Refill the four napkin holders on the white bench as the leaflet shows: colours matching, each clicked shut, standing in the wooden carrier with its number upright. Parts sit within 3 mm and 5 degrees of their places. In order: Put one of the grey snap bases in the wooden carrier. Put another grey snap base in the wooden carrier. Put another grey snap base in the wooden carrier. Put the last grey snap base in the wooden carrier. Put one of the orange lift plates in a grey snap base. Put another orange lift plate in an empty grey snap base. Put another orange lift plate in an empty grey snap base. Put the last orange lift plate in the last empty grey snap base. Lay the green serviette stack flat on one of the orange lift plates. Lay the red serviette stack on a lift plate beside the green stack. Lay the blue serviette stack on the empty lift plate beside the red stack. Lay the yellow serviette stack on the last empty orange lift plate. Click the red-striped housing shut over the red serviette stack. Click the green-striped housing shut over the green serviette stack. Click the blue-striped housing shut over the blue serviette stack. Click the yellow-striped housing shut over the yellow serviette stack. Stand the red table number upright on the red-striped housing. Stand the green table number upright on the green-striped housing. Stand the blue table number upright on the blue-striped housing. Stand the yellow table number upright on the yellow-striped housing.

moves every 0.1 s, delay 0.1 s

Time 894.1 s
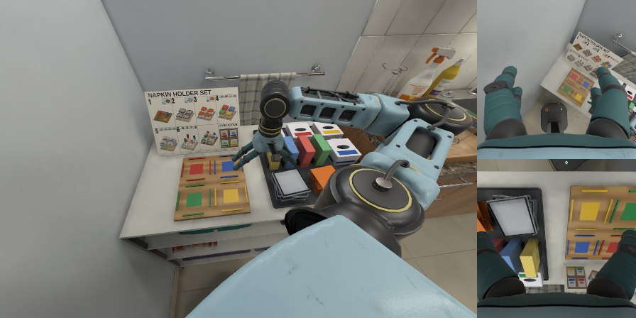C548 R520600334500600500401500488112t519405613i519594613m481594613r481406613e594550316 L429472300463577552578494563111t519566631i519434631m481434631r481566631e446488221 E459549

R503493500
R507484503500499500500
R521487509500497500500
R538499516500496500500t500501501i500499501m500499501r500501501
R552515517500495500500t500513509i500487509m500487509r500513509
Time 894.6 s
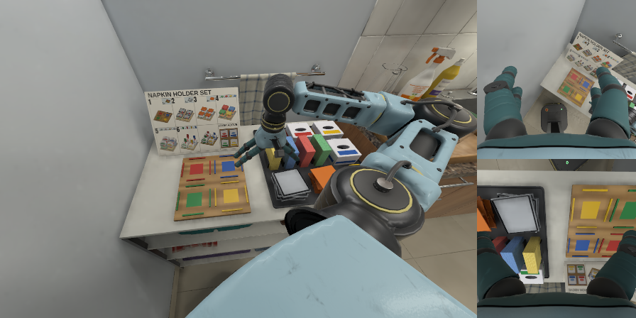C548 R523596335500600500401500487112t519406613i519594613m481594613r481406613e596549314 L429472300463577552578494563111t519566631i519434631m481434631r481566631e446488221 E459549

R558526513501495500500
R557536505501495499500t500512508i500487508m500487508r500513508e522495450
R553542498501496499500t500511507i500489507m500489507r500511507e517495453
R541545495501496499500t500510506i500490506m500490506r500510506e511497465
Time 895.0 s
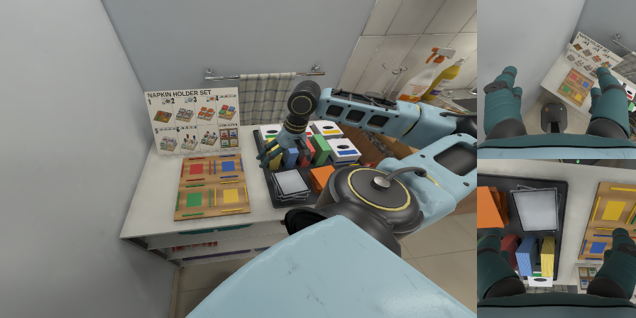C548 R541604341499600500402499481112t519418622i519583621m481583621r481417621e604547297 L429472300463577552578494563111t519566631i519434631m481434631r481566631e446488221 E459549

R526543495i500493504m500493504r500507504
R513534496t500503501
R505521497t500508503i500489505m500489505r500511505
R501509498t500500501i500499501m500499501r500501501
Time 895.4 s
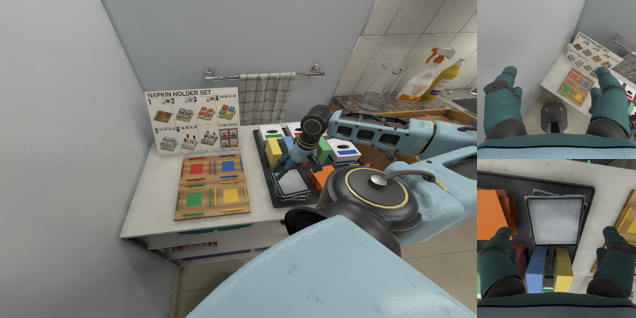C548 R553619340500600500403500477112t519428627i519574626m481574627r481426626e607546289 L429472300463577552578494563111t519566631i519434631m481434631r481566631e446488221 E459549

Rt500510504i500485506m500485506r500515506
Rt500498499i500502499m500502499r500498499
Rt500498499
hold
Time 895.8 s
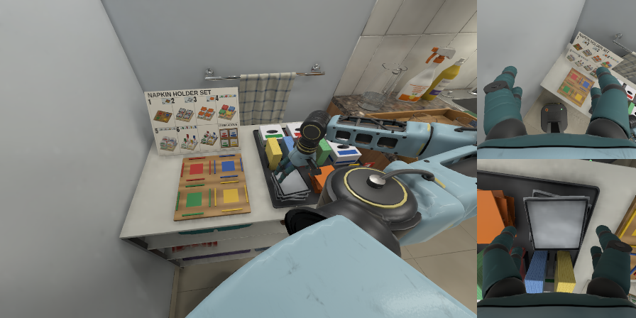C548 R553621339500600500403500477112t519434630i519565631m481565631r481435631e607546289 L429472300463577552578494563111t519566631i519434631m481434631r481566631e446488221 E459549

R500500499
hold
R500507499i500501500m500501500r500499500
R500517499
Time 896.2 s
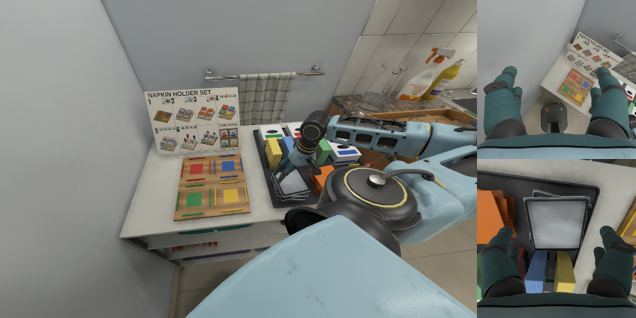C548 R553622339500600500403500477112t519429628i519570628m481570628r481430628e607546289 L429472300463577552578494563111t519566631i519434631m481434631r481566631e446488221 E459549

R500525499
R500527499500500500500
R500521499
R500513499
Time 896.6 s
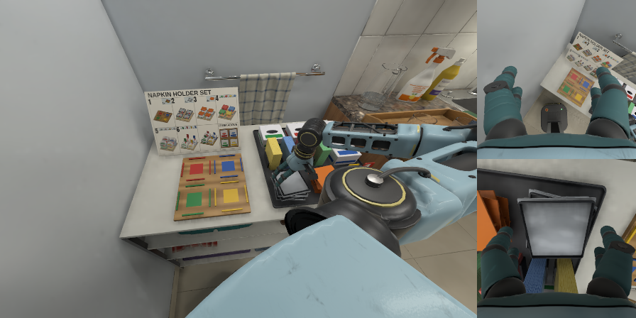C548 R553630340500600500403500477112t519429628i519571628m481571628r481429628e606546293 L429472300463577552578494563111t519566631i519434631m481434631r481566631e446488221 E459549

hold
hold
R499500498
hold
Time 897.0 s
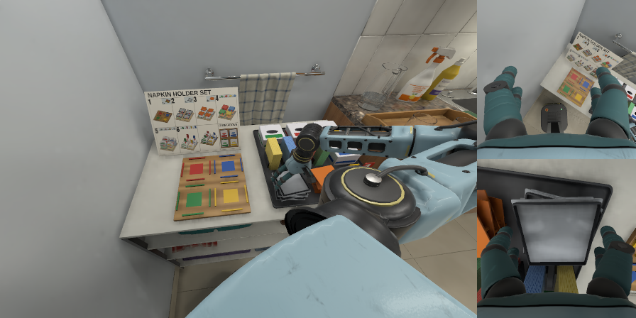C548 R553633340500600500403500477112t519429628i519571628m481571628r481429628e606546294 L429472300463577552578494563111t519566631i519434631m481434631r481566631e446488221 E459549

hold
Rt500501501i500499501m500499501r500501501
R500500499t500512503i500488503m500488503r500512503
hold
Rt500510502i500489502m500489502r500511502
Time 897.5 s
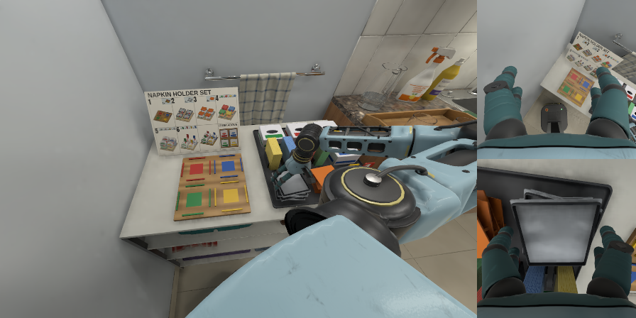C548 R553633339500600500403500477112t519435630i519566630m481566630r481434630e606546294 L429472300463577552578494563111t519566631i519434631m481434631r481566631e446488221 E459549

Rt500501501i500498501m500499501r500506501
Rt500505502i500492503m500492503r500507503
Rt500508502i500488503m500488503r500510503
Ri500488503m500488503
R500499499
R499491498i500488503m500489503r500511503e502503495
R495481498t500509502i500487503m500487503r500513503
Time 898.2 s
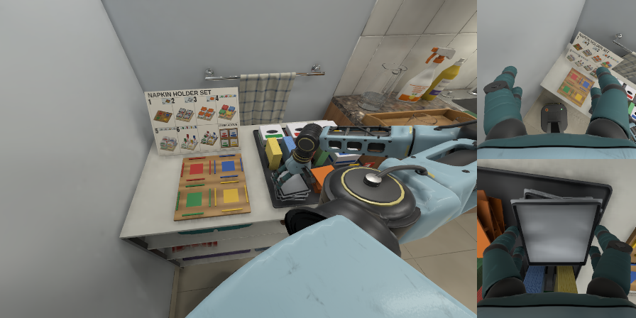C548 R553632340500600500403500477107t519439631i519562631m481562631r481438631e606546294 L429472300463577552578494563111t519566631i519434631m481434631r481566631e446488221 E459549

R480473496500501500500t500510502i500485503m500485503r500514503
R462470494i500483503m500484503r500515503
R446474493500502500500t500511502i500482503m500482503r500517503
R438481494500502500500t500513503i500480504m500481504r500518504
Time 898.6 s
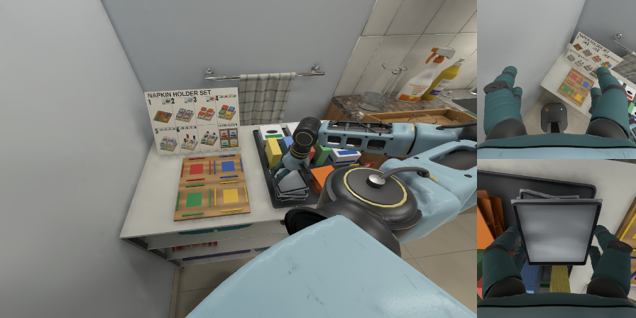C548 R544624339500600500402500478107t519439631i519562631m481562631r481439631e604548299 L429472300463577553578494563111t519566631i519434631m481434631r481566631e446488221 E459549

R434487496m500481504r500519504
R432491499500502501500
R432494502500502501500
R432496505500502501500
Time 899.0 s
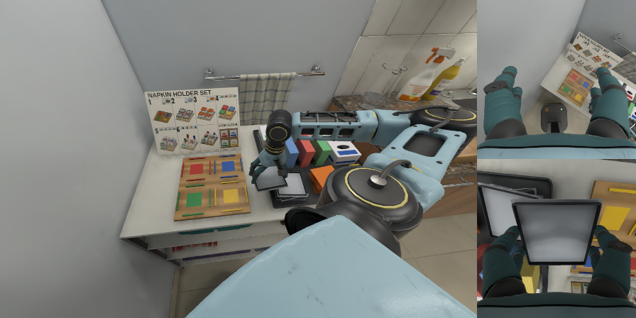C548 R522620338501600500402501481106t519440631i519562631m481562631r481439632e591552319 L429472300463577552578494563111t519566631i519434631m481434631r481566631e446487221 E459549

R432498507500502501500
R432500511500502501500e440508541
R433502514500502501500e438505534
R435504518501502501500e437504527
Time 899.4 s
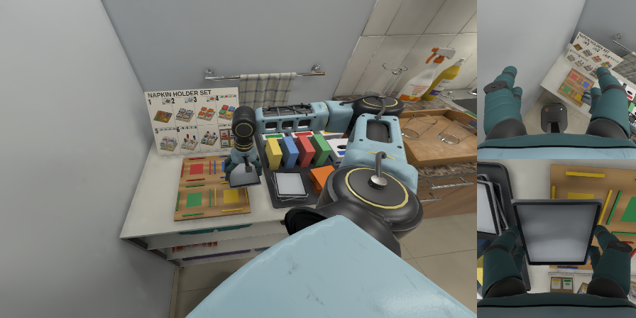C548 R498619341501600499401501483106t519440631i519562631m481562631r481439632e570555335 L429472300463577552578494563111t519566631i519434631m481434631r481566631e446487220 E459549

R436506521501502501500e436505521
R437508524501502501500 Le500501503
R439510527
R441513530502502501500
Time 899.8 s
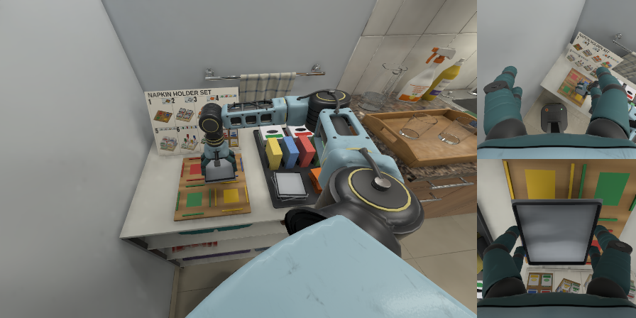C549 R476622349501600499401501486106t519440631i519562631m481562631r481439632e548556341 L429472300463577552578494563111t519566631i519434631m481434631r481566631e447487221 E459549

R444518532
R448522532502502502500
R460527526
R474528519502501501500
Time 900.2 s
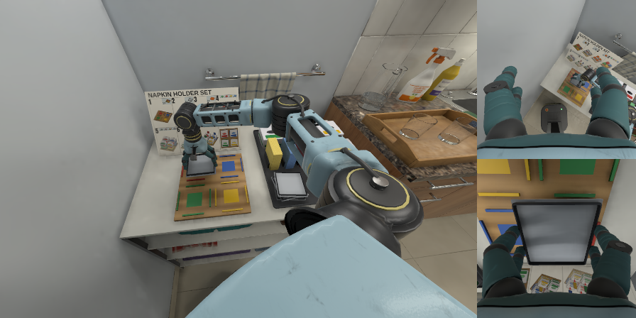C549 R457628360501600499401501488106t519440631i519562631m481562631r481439632e527561339 L429472300463577552578494563111t519566631i519434631m481434631r481566631e447487221 E459549

R487524511502501501500
R496516506
R500509502
R502504501
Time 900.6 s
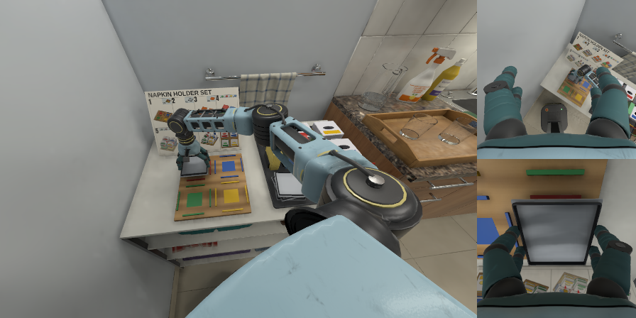C549 R451636364500600499401500489106t519440631i519562631m481562631r481439632e521564337 L429472300463577552578494563111t519566631i519434631m481434631r481566631e447487220 E459549

R502502500
hold
hold
hold
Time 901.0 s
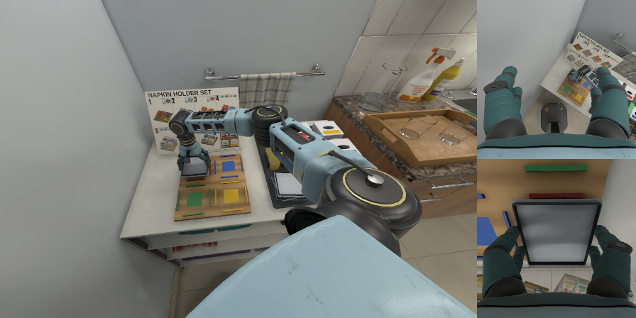C549 R452637364500600500401500489106t519440631i519562631m481562631r481439632e522565337 L429472300463577552578494563111t519566631i519434631m481434631r481566631e447487220 E459549

hold
R501501499i500479504m500480504r500517503
R501504500
R501505500
R501506499
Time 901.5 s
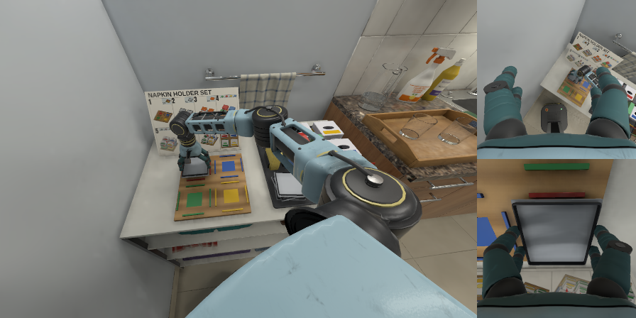C549 R452638364500600500401500489106t519440631i519562631m481562631r481439632e522565337 L429472300463577552578494563111t519566631i519434631m481434631r481566631e447487220 E459549

R500506499
R500506499
R500506499
R500505498
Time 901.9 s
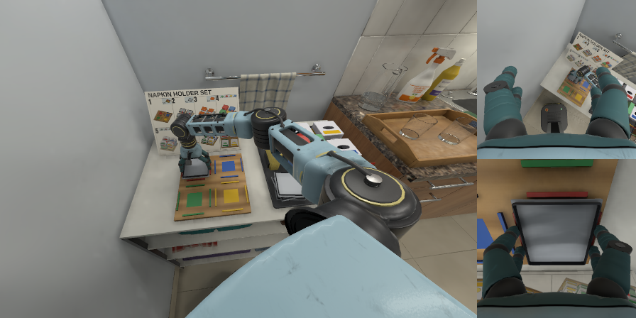C549 R452641364500600500401500489106t519440631i519562631m481562631r481439632e521567337 L429472300463577552578494563111t519566631i519434631m481434631r481566631e447487220 E459549

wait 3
Rt500508502i500488503m500488503r500510502
R501499499t500501500i500498500m500498500r500502500
R501498499t500498500i500502500m500502500r500498500
R501495499t500496500i500504500m500504500r500496500
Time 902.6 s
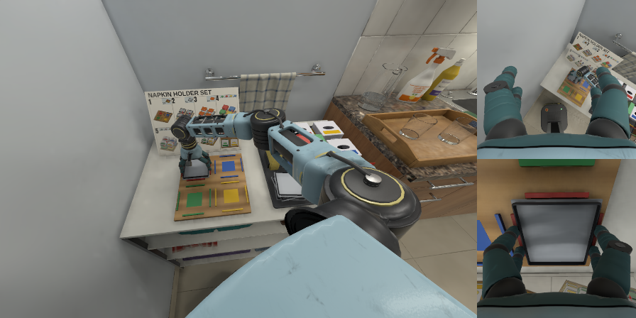C548 R452642364500600500401500489108t519439631i519562631m481562631r481439631e521567336 L429472300463577552578494563111t519566631i519434631m481434631r481566631e447487220 E459549

R502486498t500493499i500506499m500507499r500493499
R507475497t500496500i500503500m500503499r500496499e510486506
R521467494500501500500t500494498i500505498m500505498r500495498
R537465490m500503498r500496498
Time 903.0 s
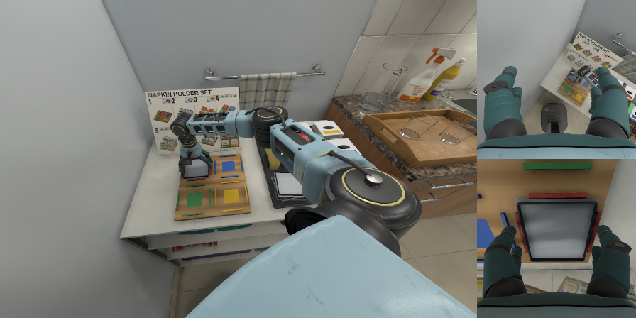C549 R453636364500600500401500489112t519432630i519568630m481568630r481433630e526563338 L429472300463577552578494563111t519566631i519434631m481434631r481566631e447487220 E459549

R551468487499502500500t500497498
R559473485499502500500
R562478484499502499500
R563481483499502499500
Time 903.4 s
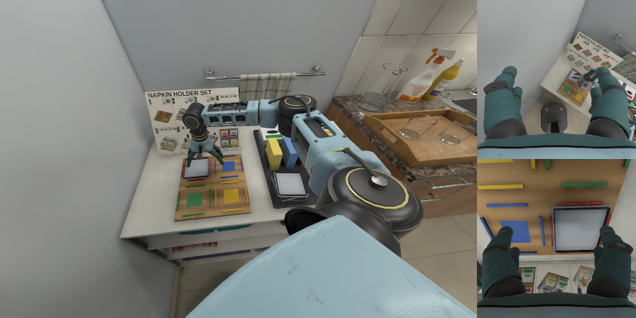C549 R470626360499600501400499491112t519429628i519571629m481571629r481429629e547558341 L429472300463577552578494563111t519566631i519434631m481434631r481566631e446487220 E459549

R563484483499502499500
R564486483499502499500
R565488483499502499500
R565490483499502499500
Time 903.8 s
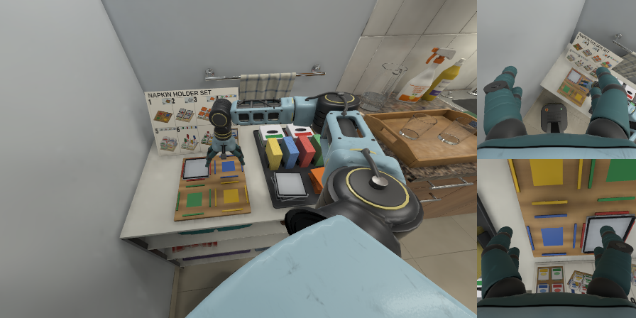C549 R489621355499600501400499493112t519429628i519571629m481571628r481429629e564556337 L429472300464577552578494563111t519566631i519434631m481434631r481566631e446487220 E459549

R565491483499503499500
R565492483
R565494483499502498500
R565495483499502498500e547492451
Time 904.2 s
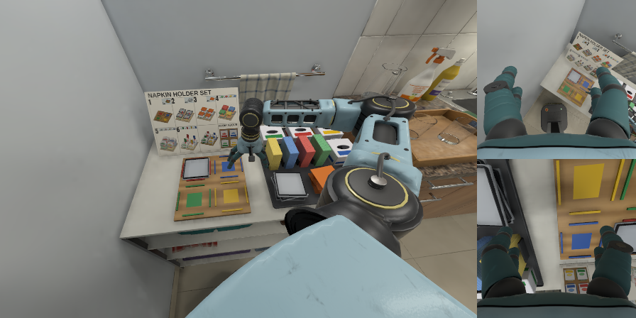C548 R515618349499600501400499496112t519429628i519571629m481571628r481429629e589552321 L429472300464577552578494563111t519566631i519434631m481434631r481566631e446487220 E459549

R565498483499502499500e543494445 Le501502503
R565500483499502499500e540496440
R564504483499503499500e533493439
R561509483e525492442
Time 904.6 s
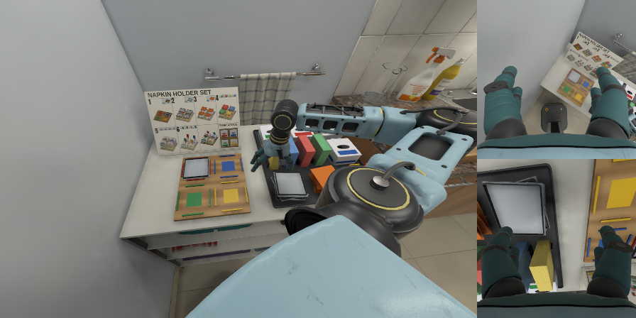C548 R537617344499600501400499499112t519429628i519571629m481571628r481429629e603549301 L429472300463577552578494563111t519566631i519434631m481434631r481566631e446487221 E459549

R547517486499502499500
R531522491
R515520496500501499500
R506513498
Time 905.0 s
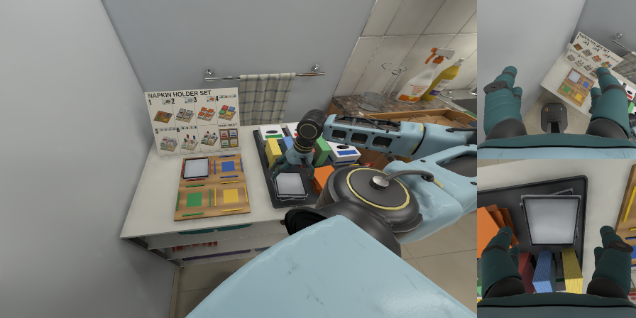C548 R552623340499600500400499501112t519429628i519571629m481571628r481429629e607548290 L429472300463577552578494563111t519566631i519434631m481434631r481566631e445487221 E459549

hold
hold
hold
R500510498
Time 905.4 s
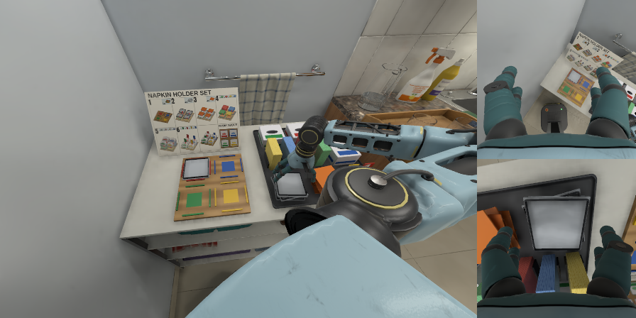C548 R553626339500600500400500501112t519429628i519571629m481571628r481429629e607547290 L429472300463577552578494563111t519566631i519434631m481434631r481566631e446487220 E459549

R500521499
R500527499
R500525499
R500518499
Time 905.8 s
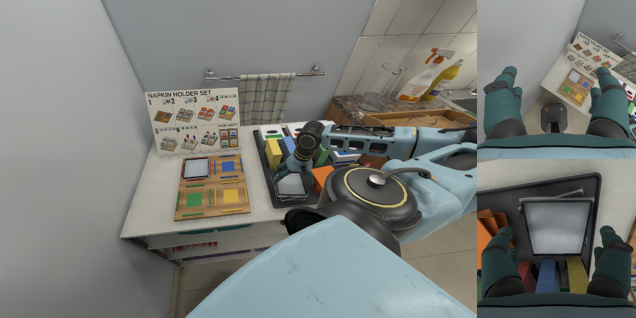C548 R553633340500600500400500501112t519429628i519571629m481571628r481429629e606547294 L429472300463577552578494563111t519566631i519434631m481434631r481566631e446487220 E459549

R500510498
hold
hold
hold
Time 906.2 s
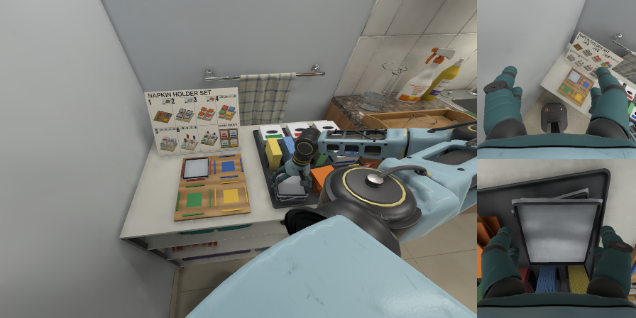C548 R553637339500600500400500501112t519429628i519571629m481571628r481429629e605548295 L429472300463577552578494563111t519566631i519434631m481434631r481566631e446487220 E459549

hold
R500500499t500513503i500487503m500488503r500513503
hold
Rt500509502i500489502m500490502r500511502
Rt500502501i500498501m500498501r500501501
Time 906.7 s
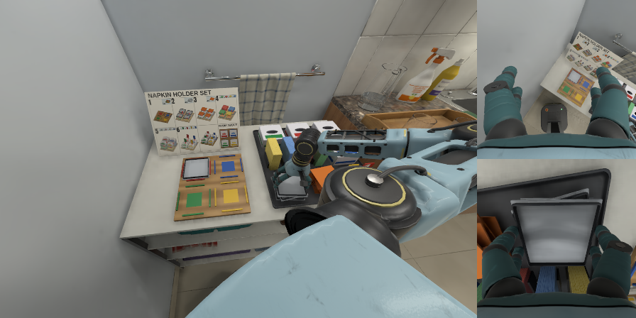C548 R553637339500600500400500501109t519438630i519563630m481563630r481438631e605548295 L429472300463577552578494563111t519566631i519434631m481434631r481566631e446487220 E459549

R499500499t500506502i500492503m500491503r500507503
Rt500508502i500489503m500489503r500510503
hold
R500499499
R499491499t500508502i500488503m500489503r500511503e502504494
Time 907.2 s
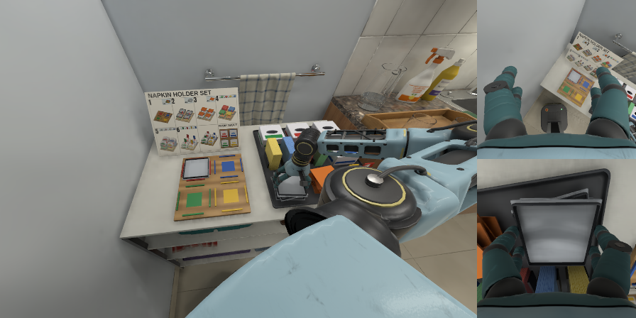C548 R553637340500600500400500501108t519439631i519562631m481562631r481438631e605548295 L429472300463577552578494563111t519566631i519434631m481434631r481566631e446487221 E459549

R494481498t500509502i500487503m500487503r500513503e502503494
R477474495500499500500t500510502i500485503m500485503r500514503e498504505
R458473492500498500500t500511502i500483503m500484503r500515503e492505522
R443477490500498500500t500512503i500482504m500482504r500517503e484508538
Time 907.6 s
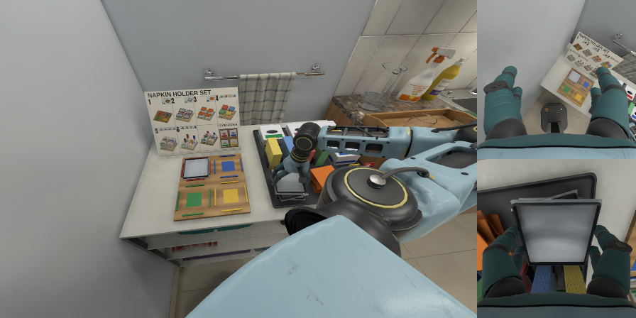C548 R546629338500600500400500501107t519439631i519562631m481562631r481439632e605549297 L429472300463577552578494563111t519566631i519434631m481434631r481566631e446488221 E459549

R436482490500498500500t500513503i500480504m500481504r500519503e476509549
R433487489500497500500e468509555
R432491489
R432493488500497501500
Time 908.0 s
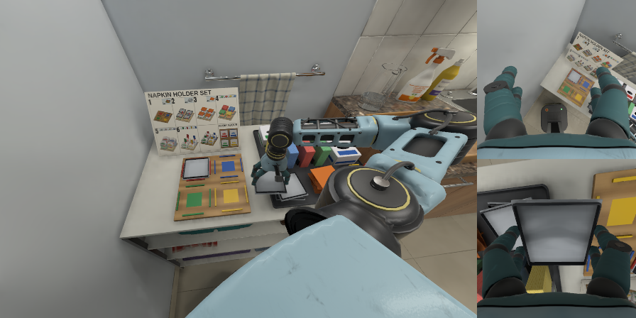C548 R524624335501600500400501498106t519440631i519562631m481562631r481440632e595552315 L429472300463577552578494563111t519566631i519434631m481434631r481566631e446487221 E459549

R432495488
R431496488500498501500
R431498488500498501500
R431500488500497501500
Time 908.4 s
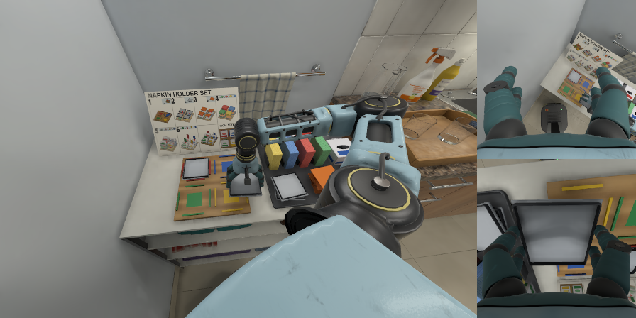C548 R500623332501600500400501495106t519440631i519562631m481562631r481440632e574555333 L429472300463577552578494563111t519566631i519434631m481434631r481566631e446487220 E459549

R431502488e431505527
R432505488500497501500
R432508488
R433513489501497501500
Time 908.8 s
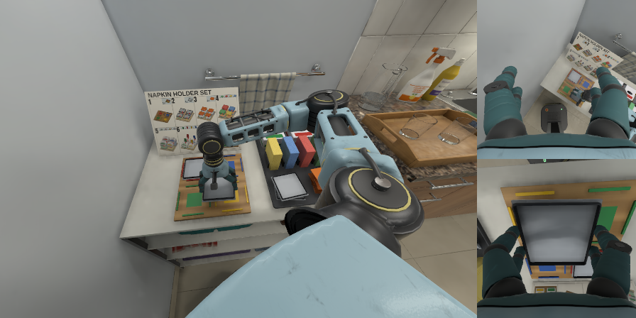C549 R476625328501600499400501492106t519440631i519562631m481562631r481440632e550557341 L429472300463577552578494563111t519566631i519434631m481434631r481566631e447488221 E459549

R437518489
R451524492501498502500
R466527494500498502500
R483523497
